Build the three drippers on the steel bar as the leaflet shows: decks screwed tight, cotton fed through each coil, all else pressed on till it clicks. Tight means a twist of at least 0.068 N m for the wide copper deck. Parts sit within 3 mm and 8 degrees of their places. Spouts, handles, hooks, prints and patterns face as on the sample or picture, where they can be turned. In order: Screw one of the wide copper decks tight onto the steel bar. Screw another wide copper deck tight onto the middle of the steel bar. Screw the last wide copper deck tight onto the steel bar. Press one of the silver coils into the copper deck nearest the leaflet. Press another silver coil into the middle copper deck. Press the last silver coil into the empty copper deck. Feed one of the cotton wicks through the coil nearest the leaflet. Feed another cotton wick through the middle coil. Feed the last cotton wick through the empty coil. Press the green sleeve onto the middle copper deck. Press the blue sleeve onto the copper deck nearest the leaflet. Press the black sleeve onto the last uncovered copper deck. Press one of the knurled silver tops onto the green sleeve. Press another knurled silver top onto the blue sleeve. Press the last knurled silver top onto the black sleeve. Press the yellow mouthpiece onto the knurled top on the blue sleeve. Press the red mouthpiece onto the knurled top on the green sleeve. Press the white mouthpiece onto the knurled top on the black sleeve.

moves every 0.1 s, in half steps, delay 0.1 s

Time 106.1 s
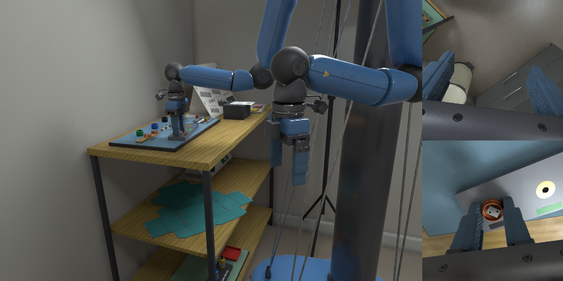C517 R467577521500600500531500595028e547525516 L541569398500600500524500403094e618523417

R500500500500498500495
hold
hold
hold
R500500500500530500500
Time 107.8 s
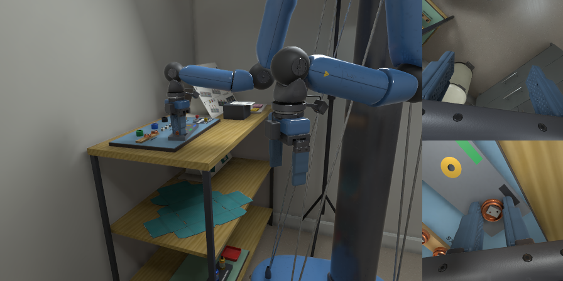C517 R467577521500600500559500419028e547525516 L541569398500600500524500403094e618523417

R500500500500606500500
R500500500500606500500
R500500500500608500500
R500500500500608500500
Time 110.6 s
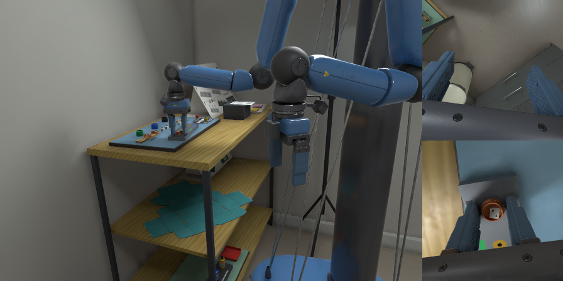C517 R467577520500600500400500498036e547525516 L541569398500600500524500403094e618523417

R500500500500392500500
R500500500500394500500
R500500500500394500500
R500500500500394500500
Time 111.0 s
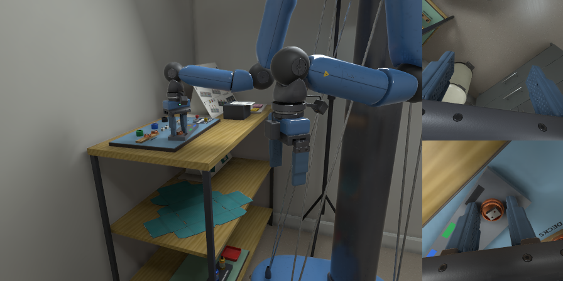C517 R467577520500600500432500426036e547525516 L541569398500600500524500403094e618523417

R500498500500392500500
R500498500500392500500
R500500500500394500500
R500500500500394500500
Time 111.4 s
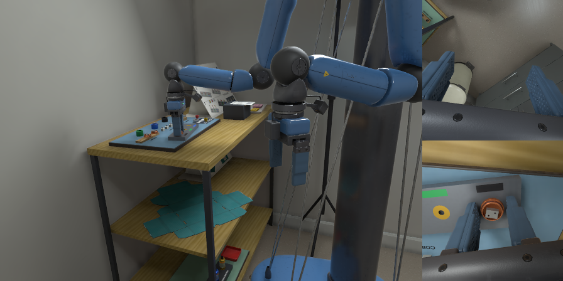C517 R467577520500600500508500400036e547525516 L541569398500600500524500403094e618523417

R500500500500394502500
R500500500500394502500
R502500500502394500500
R502498500502394500500
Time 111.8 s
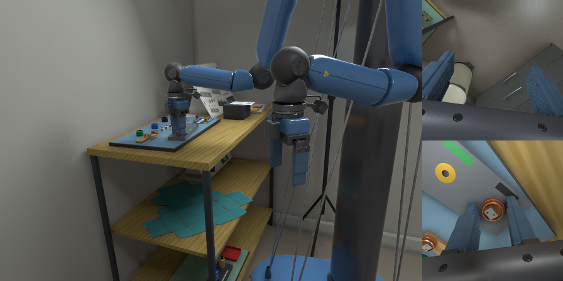C517 R467577520500600500577500437036e547525516 L541569398500600500524500403094e618523417

R500498500500392500500
R500500500500392500500
R500500500500394500500
R500500500500394500500
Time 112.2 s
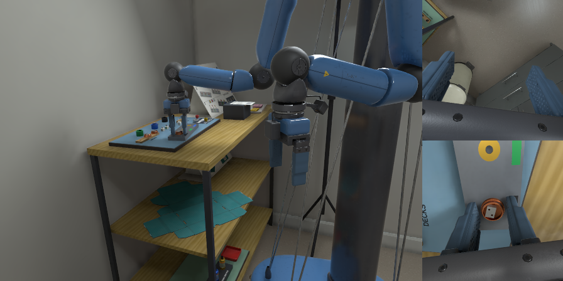C517 R467577520500600500600500503036e547525516 L541569398500600500524500403094e618523417

R500498502500394500500
R500498500500394500500
R500500500500396500489
R500500500500408500500
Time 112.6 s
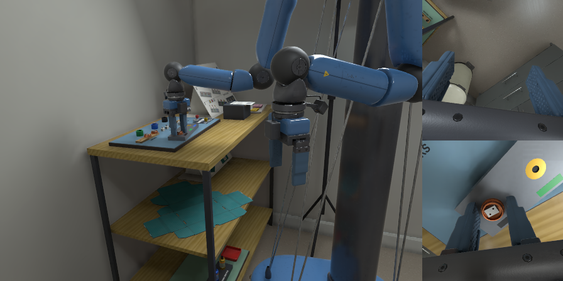C517 R467577520500600500559500580036e547525516 L541569398500600500524500403094e618523417

R500500500500428502500
R500500500500458502500
hold
R500498500
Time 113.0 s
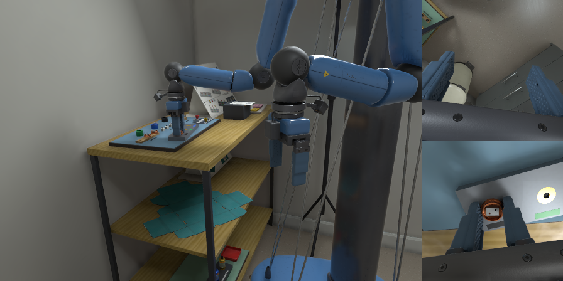C517 R467577521500600500528500596029e547525516 L541569398500600500524500403094e618523417

hold
R500498500500500500495
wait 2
R500498500500530500500
R500498500500562500500
R500498500500584500500
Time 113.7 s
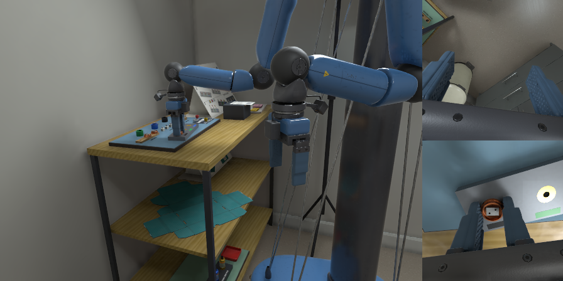C517 R467577521500600500543500590028e547525516 L541569398500600500524500403094e618523417

R500498500500600500500
R500498500500606500500
R500498500500606500500
R500498500500606500500
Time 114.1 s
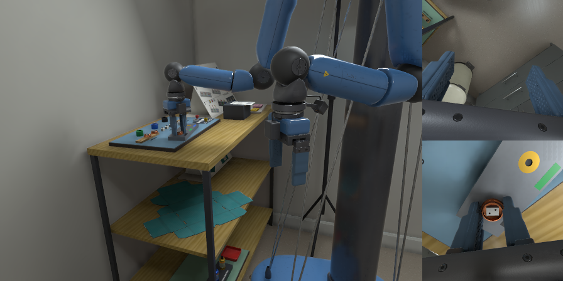C517 R467577521500600500593500537028e547525516 L541569398500600500524500403094e618523417

R500498500500606500500
R500498500500606500500
R500498500498606500500
R500498500498608500500
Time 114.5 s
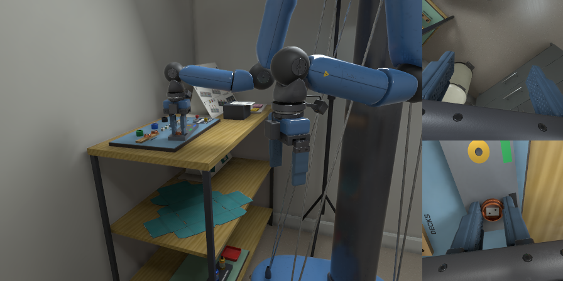C517 R467577521500600500591500458028e547525516 L541569398500600500524500403094e618523417

R500498500500608500500
R500498500500606500500
R500498500498606500500
R500498500498606500500
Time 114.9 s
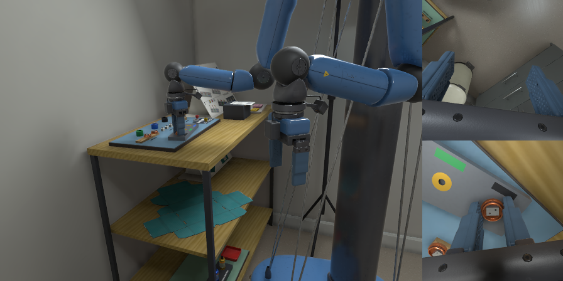C517 R467577521500600500531500405028e547525516 L541569398500600500524500403094e618523417

R500498500500606500500
R500498500498606500500
R500498500498608500500
R500498500500608500500
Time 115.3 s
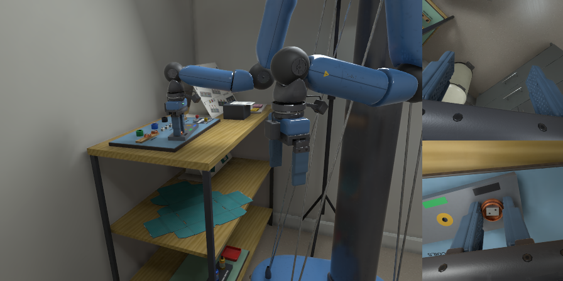C517 R467577520500600500462500407028e547525516 L541569398500600500524500403094e618523417

R500498500500606500500
R500498500500606500500
R500498500500606502500
R500498500500606502500
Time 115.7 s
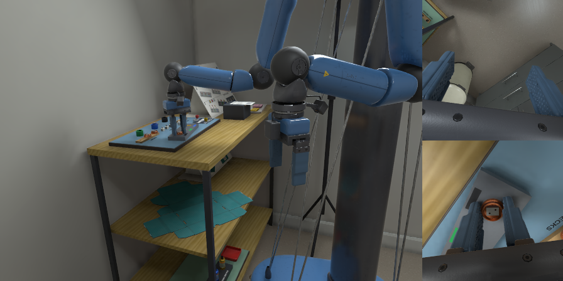C517 R467577520500600500404500474028e547525516 L541569398500600500524500403094e618523417

R500498500500608500500
R500498500500608500500
R500498500500606502500
R500498500500606502500
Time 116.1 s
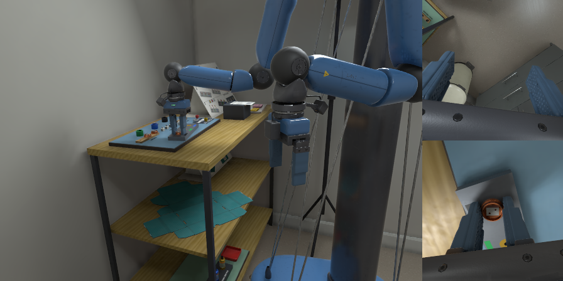C517 R467577520500600500415500553028e547525516 L541569398500600500524500403094e618523417

R500498500500604500500
R500498500500588500500
R500498500500568500510
R500498500500540500508
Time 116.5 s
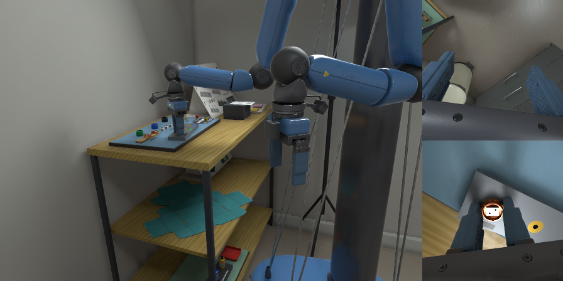C517 R467577520500600500470500595028e547525516 L541569398500600500524500403094e618523417

R500498500500512500500
R500498500500476500500
R500498500500444500500
R502500500500418500500
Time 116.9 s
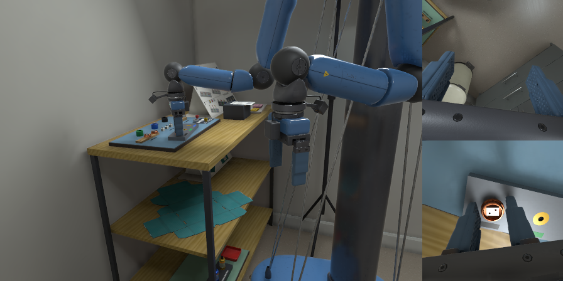C517 R467577521500600500474500596036e547525516 L541569398500600500524500403094e618523417

R500500500500402500500
R500500500500396500500
R500500500500396500500
R502500500500396500500
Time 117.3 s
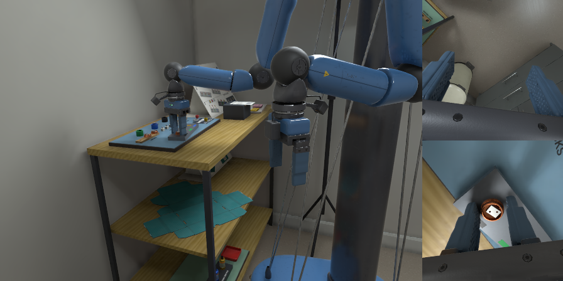C517 R467577521500600500418500557036e547525516 L541569398500600500524500403094e618523417

R502498500500396500500
R500498500500396500500
R500500500500394500500
R500500500500394500500
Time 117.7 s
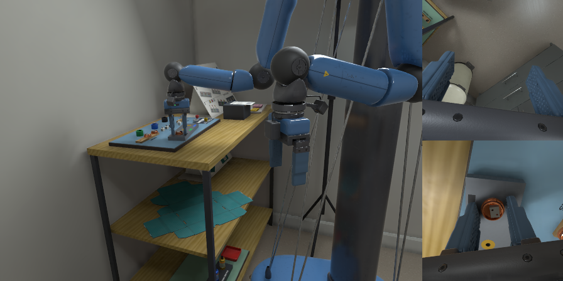C517 R467577521500600500404500472036e547525516 L541569398500600500524500403094e618523417

R500500500500396500500
R500498500500396500500
R500498500500398500489
R500500500500410500500
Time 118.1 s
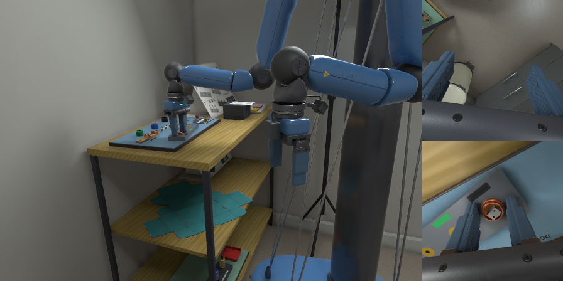C517 R467577520500600500453500412036e547525516 L541569398500600500524500403094e618523417

R500500500500428500500
R500500500500460500500
hold
hold
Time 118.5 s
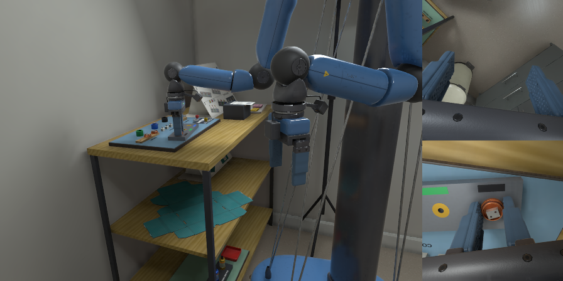C517 R467577521500600500494500400029e547525516 L541569398500600500524500403094e618523417

R500498500500500500495
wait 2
R500498500500526500500
R500498500500550500500
R500498500500560500500
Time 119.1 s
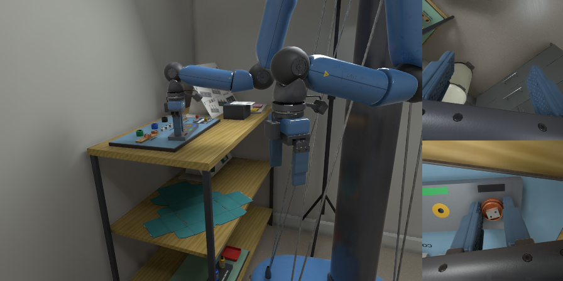C517 R467577521500600500482500402028e547525516 L541569398500600500524500403094e618523417

R500498500500556500500
R500498500500534500500
R500500500500514500500
hold
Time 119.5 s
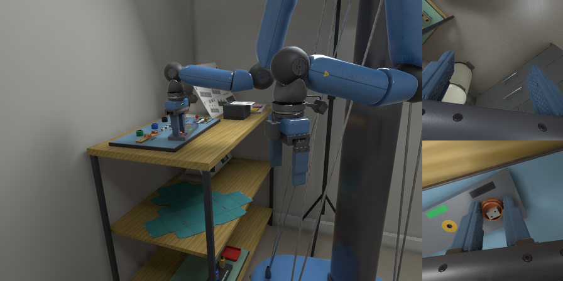C517 R467577521500600500452500412028e547525516 L541569398500600500524500403094e618523417

hold
R502500500500502500510
R502500500500502500508
hold
hold
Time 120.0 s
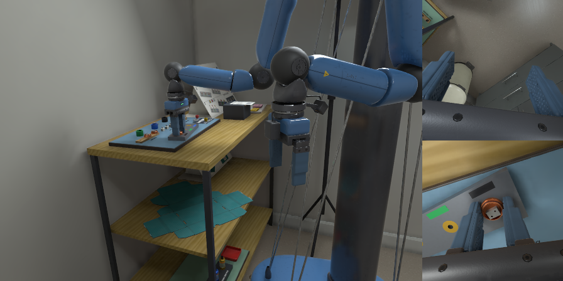C517 R467577521500600500452500412032e547525516 L541569398500600500524500403094e618523417

R500498500
hold
hold
hold
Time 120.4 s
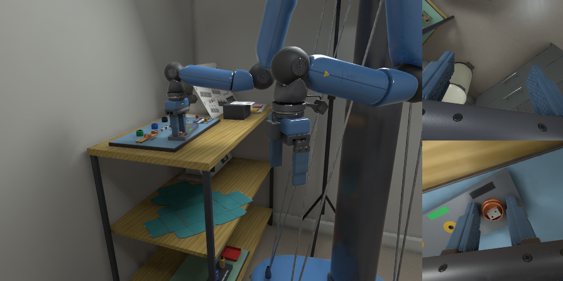C517 R467577521500600500451500413036e547525516 L541569398500600500524500403094e618523417

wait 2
R500484500
R496470500500498500500
R474470503500496500500
R448480507500494500500
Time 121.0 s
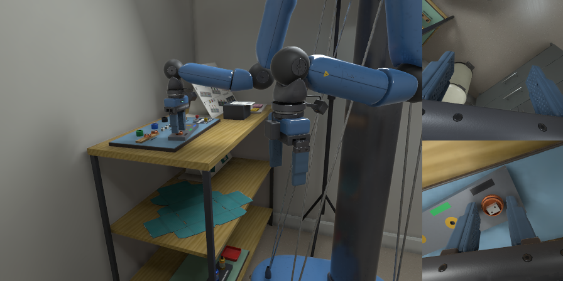C517 R467574521500600500452500413036e546525516 L541569398500600500524500403094e618523417

R425492510500492500500
R415500510500492500500
R415502510500490500500
R423502510500490500500
